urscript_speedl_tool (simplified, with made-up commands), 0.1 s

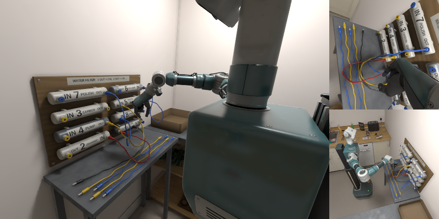R -108 255 779, 9 95 30, -98 15 -16, 11, tips 14 28 124, 15 66 125, 7 43 74, -10 40 66, -22 39 59. Base. Camera 505, 1 27 96, 100 -5 0

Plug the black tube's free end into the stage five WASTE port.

speedl(in_tool([0.175, 0.090, -0.026, -0.05, 0.49, 0.56]), a=5)
rq_move(225)
set_thumb([0.000, 0.000, 0.000])
set_index([0.000, 0.000, 0.000])
set_middle([0.000, 0.000, 0.000])
set_ring([0.000, 0.000, 0.000])
set_little([0.000, 0.000, 0.000])
set_base([0.000, 0.000, 0.00])
